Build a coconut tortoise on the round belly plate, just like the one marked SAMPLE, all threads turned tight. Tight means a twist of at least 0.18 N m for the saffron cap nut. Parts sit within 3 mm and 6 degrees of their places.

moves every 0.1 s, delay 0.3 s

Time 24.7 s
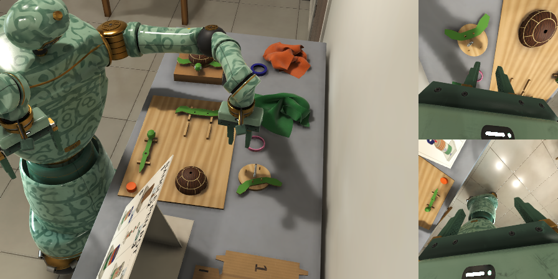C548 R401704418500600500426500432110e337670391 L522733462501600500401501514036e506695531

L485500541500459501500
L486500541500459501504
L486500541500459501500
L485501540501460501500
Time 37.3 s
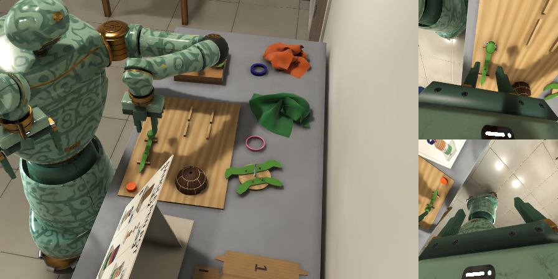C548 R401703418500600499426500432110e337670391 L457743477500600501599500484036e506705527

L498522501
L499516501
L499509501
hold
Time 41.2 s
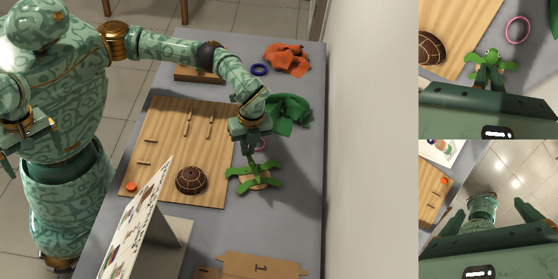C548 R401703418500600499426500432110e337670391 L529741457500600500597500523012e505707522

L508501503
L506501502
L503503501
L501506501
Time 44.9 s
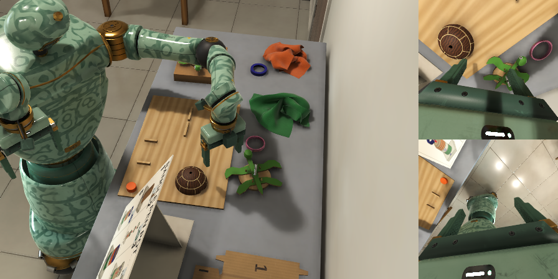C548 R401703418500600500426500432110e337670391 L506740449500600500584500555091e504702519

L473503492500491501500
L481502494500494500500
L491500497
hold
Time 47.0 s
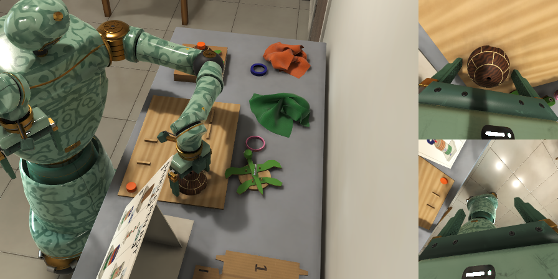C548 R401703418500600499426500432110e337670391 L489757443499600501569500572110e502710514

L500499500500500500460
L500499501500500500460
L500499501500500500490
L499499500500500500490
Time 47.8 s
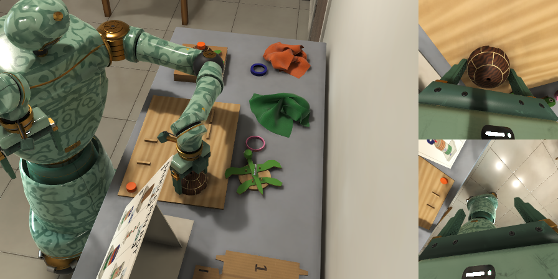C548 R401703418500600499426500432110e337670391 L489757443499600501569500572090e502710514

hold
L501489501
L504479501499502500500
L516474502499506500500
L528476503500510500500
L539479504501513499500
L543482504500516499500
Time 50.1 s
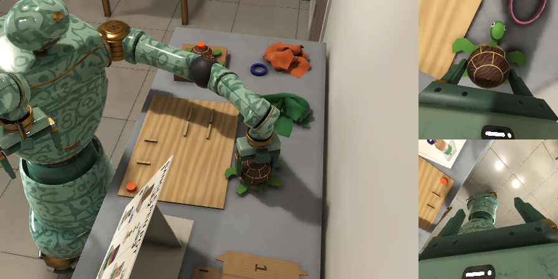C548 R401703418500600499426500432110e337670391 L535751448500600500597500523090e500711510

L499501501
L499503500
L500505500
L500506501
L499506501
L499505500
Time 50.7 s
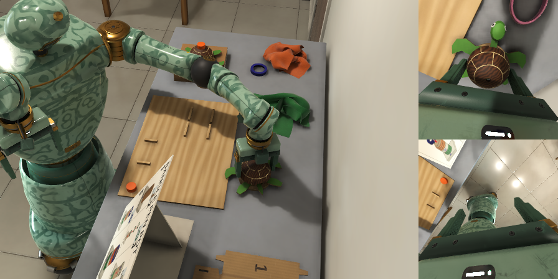C548 R401703418500600499426500432110e337670391 L535753448500600500597500523090e500712510

L500505500
hold
hold
hold
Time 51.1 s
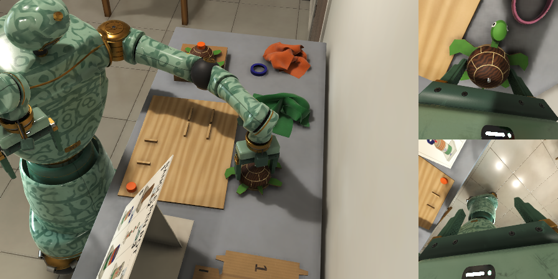C548 R401703418500600499426500432110e337670391 L535756448500600500597500523090e500714510

hold
hold
L499501501500500500516
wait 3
L500492500
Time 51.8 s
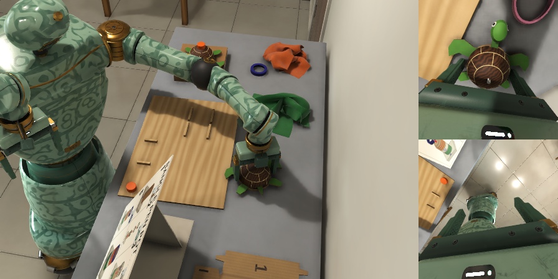C548 R401704418500600500426500432110e337670391 L535756448500600500597500523106e500714510

L500480500
L499470500
L499464500
L494464502500493500494
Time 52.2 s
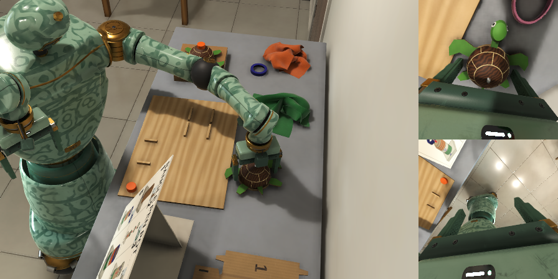C548 R401703418500600499426500432110e337670391 L535751448500600500597500523106e500712510

L483468506500481500500e505479513
L473475510500469500492e509480524
L467484513500463500500
L464491513500460501492
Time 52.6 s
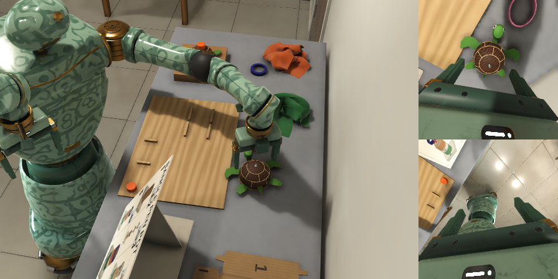C548 R401703418500600500426500432110e337670391 L530737449500600500592500540092e501704511

L463494513500459501500
L462495513500458501492
L463495513500458501500
L463496512500458501493
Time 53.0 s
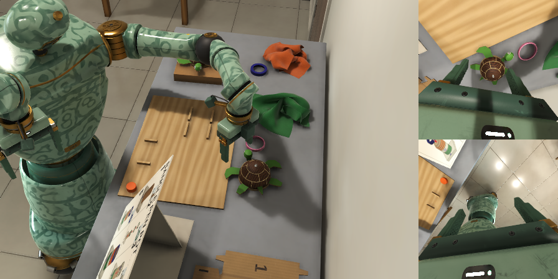C548 R401704418500600500426500432110e337670391 L515733454501600500555500584076e504697523

L462497511500459501500
L462498509501459501493
L462498506500459501500
L461499504500458501494
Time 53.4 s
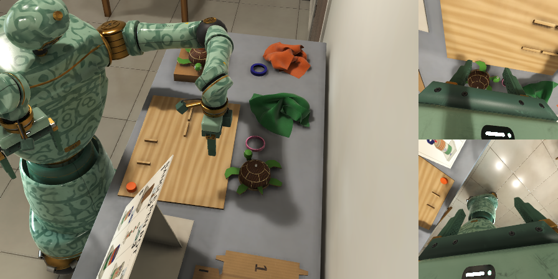C548 R401703418500600500426500432110e337670391 L500732459501600500498500600062e505689530

L461500502500458501500
L461502498500459501496
L460504494500459501500
L459506489500459501497e485476480
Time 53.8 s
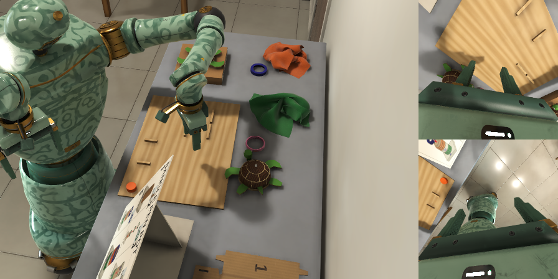C548 R401703418500600500426500432110e337670391 L486732460501600500447500585056e502681530

L459507483500460501500
L458510476500459500500
L458513469499460500500
L460514467499462500500
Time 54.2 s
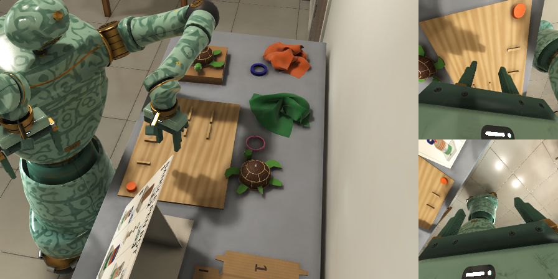C548 R401703418500600499426500432110e337670391 L467735454500600501406500534049e496672522

L464513470499467501500
L471510475499473501500
L479507482499480500500
L487504489499488500500
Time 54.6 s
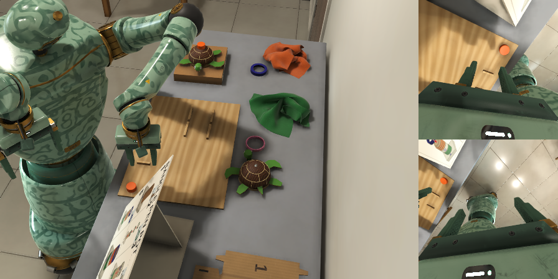C548 R401703418500600499426500432110e337670391 L453740442500600502401500487049e485666504

hold
L498500499
hold
hold
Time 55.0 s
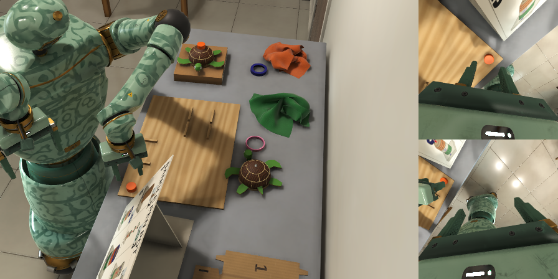C548 R401703418500600499426500432110e337670391 L447742437500600501406500467049e479665498

hold
L499511501
L499522502
L499527502
L499526502
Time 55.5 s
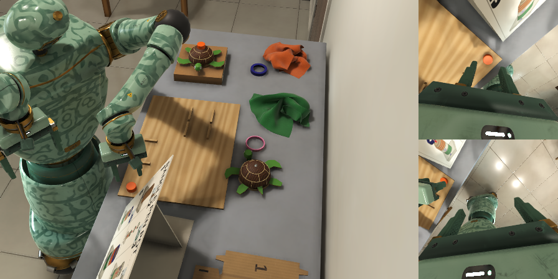C548 R401703418500600499426500432110e337670391 L447745437500600501405500468049e479666498

L499522501
L499516501
L500509501
hold
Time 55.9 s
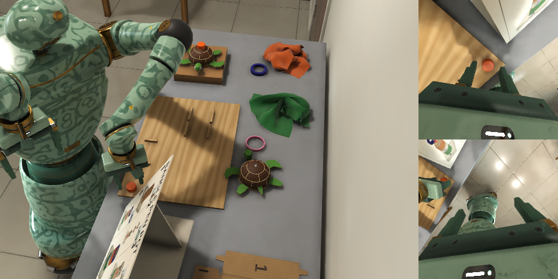C548 R401703418500600499426500432110e337670391 L447756437500600501405500467049e481672495

hold
L500499500500500500460
L500499500500500500460
L499499501500500500460
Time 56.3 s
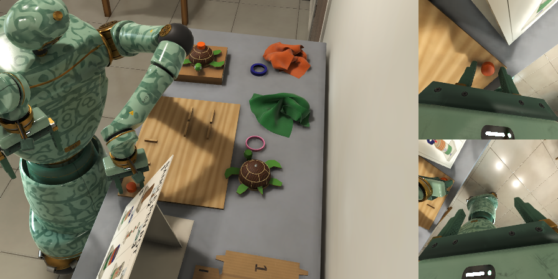C548 R401703418500600499426500432110e337670391 L447757438500600501405500467049e481673494

L499499501500500500490
L500499500500500500490
L500500500500500500490
hold
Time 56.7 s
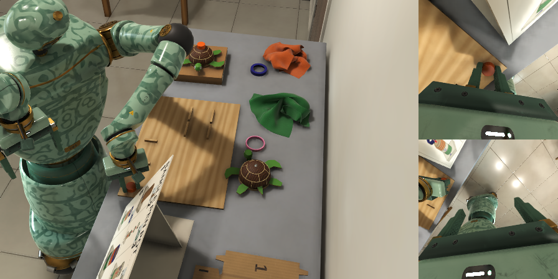C548 R401703418500600499426500432110e337670391 L447757438500600501405500467026e481673494

hold
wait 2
L500489504e499489507
L502478509500498500500
L512472517500492500500
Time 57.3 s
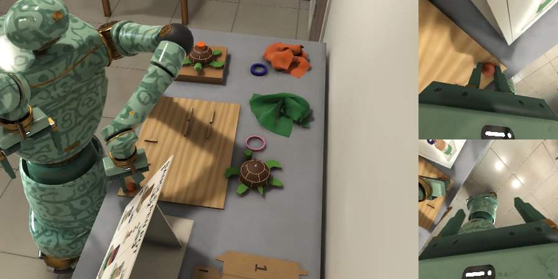C548 R401703418500600499426500432110e337670391 L447757438500600501405500467026e481673494

L523474524500486500500
L532478529500482500500e521490540
R502500502499500500488 L537480531501479500500e524497543
R510502507497497498500 L542481530501476500500e524503544
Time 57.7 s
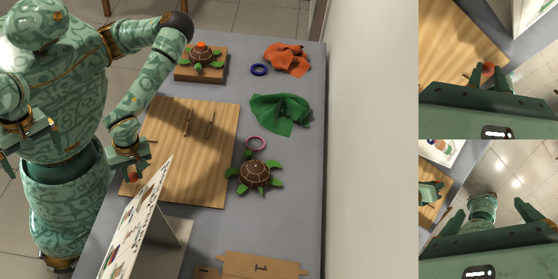C548 R401703418500600500426500432110e337670391 L452747444500600500409500458026e483665504

R521505513495494495478 L545483526501474500500e523509542
R533508520493492492500 L549485519501470500500e517509534
R542510525491490489478 L551487511501466499500e512509524
R546512527490489488500 L553490503501464499500e510511516
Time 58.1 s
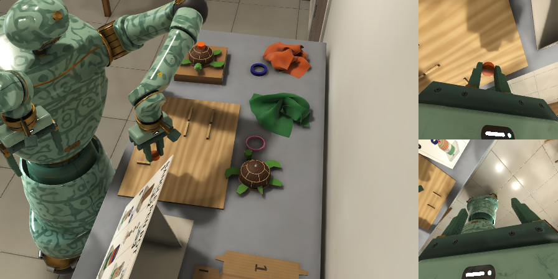C548 R405705420503600496429499429076e341670391 L469740456499600500428499430026e493666522

R548512527491489488482 L554493496500463499500e507510507
R549513525492489487500 L554495491500462499500e505511496
R550513524492489487485 L554496487500461499500e504513488
R551514521493489487500 L553498485500461499500e503514482
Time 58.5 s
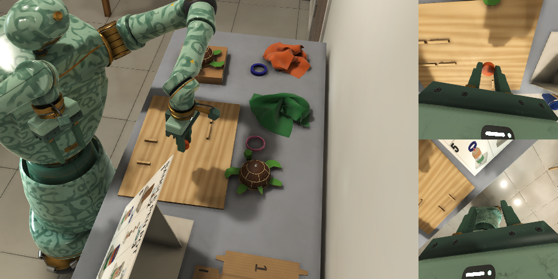C548 R426710432522596483442499418036e358669394 L493735457499600500478500403026e497670529

R552514519494490488489 L552498485500462499500e501514480
R552515516495490488500 L550498485500463498500
R552516513495491489497 L548501486500465498500
R553517509496491490500 L543503486500468498500e496521471
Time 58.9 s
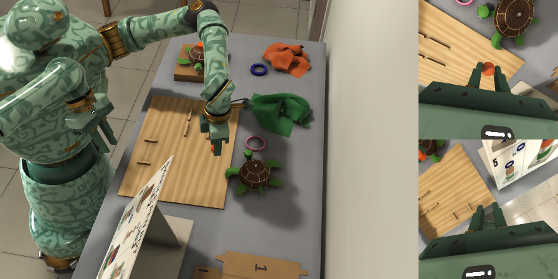C548 R445715440539590479453499412010e374672399 L512734452498600501526501403026e498676523

R553518507496492490495 L536506489500473498500e497526471
R552519504497493491500 L524510494500482499500e497520480
R552519501497493492500 L512511497500491499500
R552518499498493492500 L505506499
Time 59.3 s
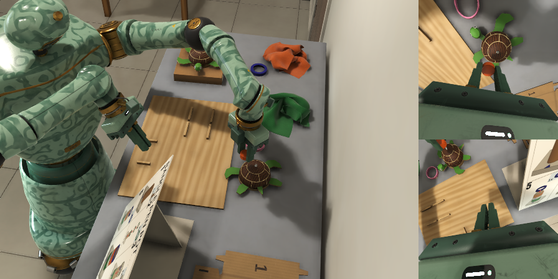C548 R467723445553582479465499406000e387679404 L530735447499600501566501425026e497683510

R551519497498494493500 L501502500
R551520496498494494500
R550520495498494494500
R544517496499495494500
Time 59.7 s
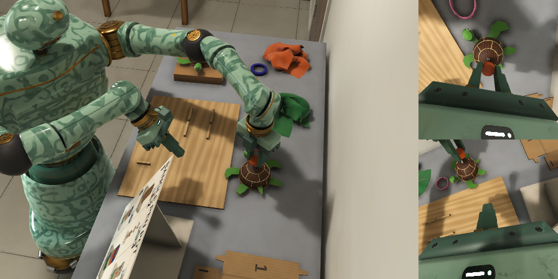C548 R489731445562576483474500404000e398689410 L534738446500600501572501430026e496686507

R537514496499496494500
R528511497499497495500
R520507497
R510503498
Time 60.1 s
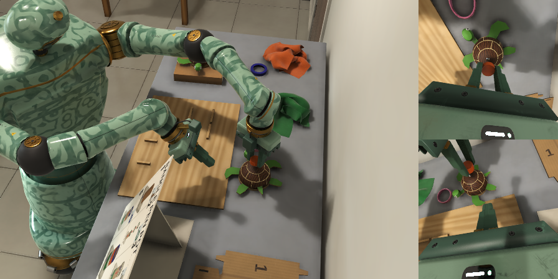C548 R510739443569571487481500402000e406699418 L534738446500600501572501430026e496686507

hold
hold
hold
R500499500
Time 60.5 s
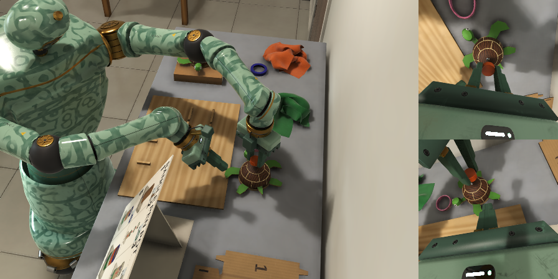C548 R514741443570570487482500402000e408702422 L534738446500600501572501430026e496686507

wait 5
R499498501
hold
hold
hold
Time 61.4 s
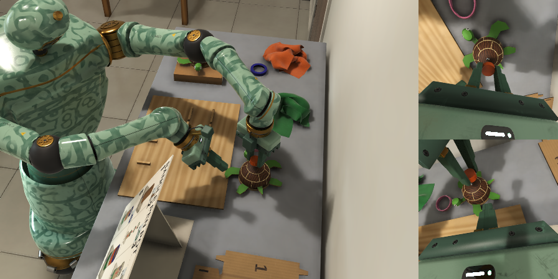C548 R514740443570570487482500402000e408702422 L534738446500600501572501430026e496686507

R505508500e503510504 L501503502
R511516500 L501506504
R514522500500499500500 L502508504
R513521499 L502505504
R509519499 L501505504
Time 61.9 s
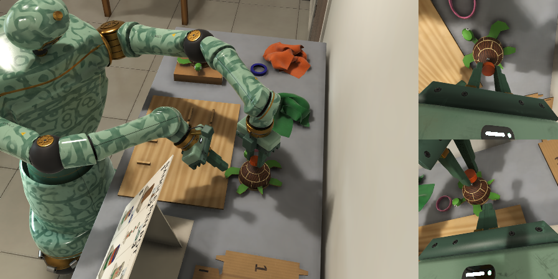C548 R515743443570570487482500402000e410705424 L534739446500600501571501430026e497687508

R506517500 L501506504
R504515500 L501506503
R502511500 L500504501
R500506500
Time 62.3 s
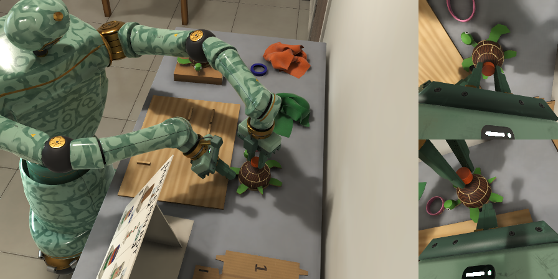C548 R520752442570570488483500401000e412711429 L535742448500600501572501430026e498688510

hold
hold
hold
hold
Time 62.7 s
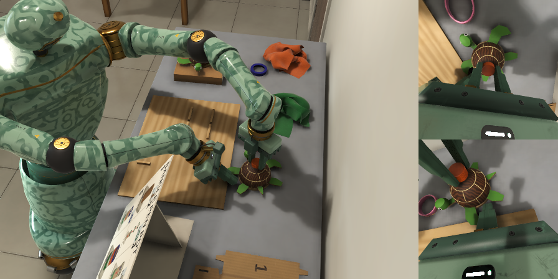C548 R521756442571570488483500401000e412713431 L535744448500600501572501430026e498689510

L499500500500523500500
L499500500500546500500
L499500501500556500500
L500499501501556501500
L500500501501557501500
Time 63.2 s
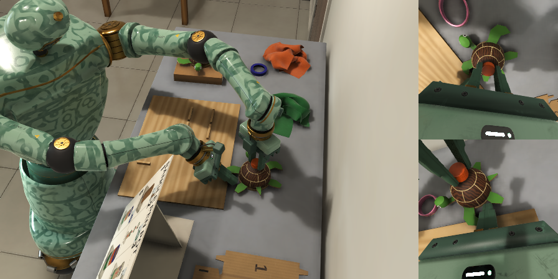C548 R521756442571570488483500401000e412713431 L535744448500600500536500407026e499690511

L499500501500557500500e502505501
L499500501500557500500
L499500501501557501500
L499500500501557501500
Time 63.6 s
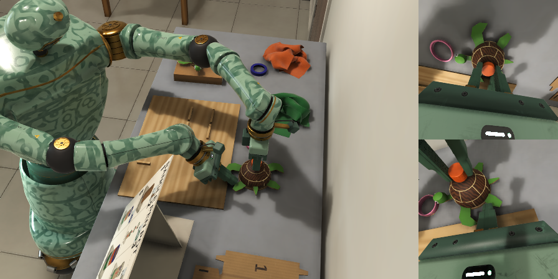C548 R521756442571570488483500401000e412712431 L535744448500600500455500410026e500694511

L499500500500558500500
L499500500500558500500
L500500500500557501500
L500500500500557501500
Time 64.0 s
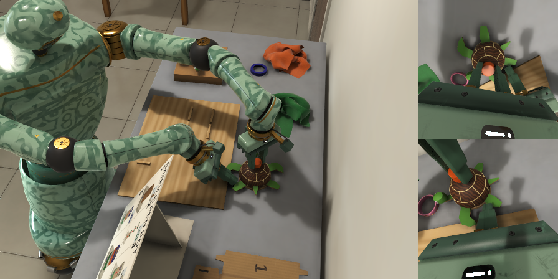C548 R521756442571570488483500401000e412712431 L535744448500600500404500473026e500697511

L499500500500557500500e501505499
L499500501500557500500
L499500500500557501500
L500499500501557501500
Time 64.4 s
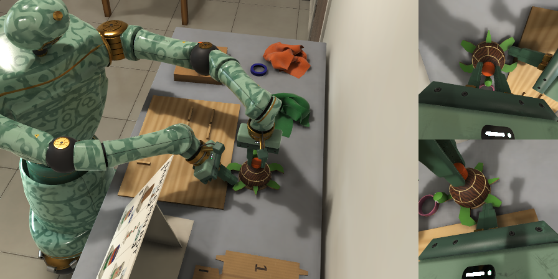C548 R521756442571570488483500401000e412712431 L535744448500600500410500544026e500700510

L499500500501557501500
L499500501500557500500
L499500501500558500500
L499500500500558501500
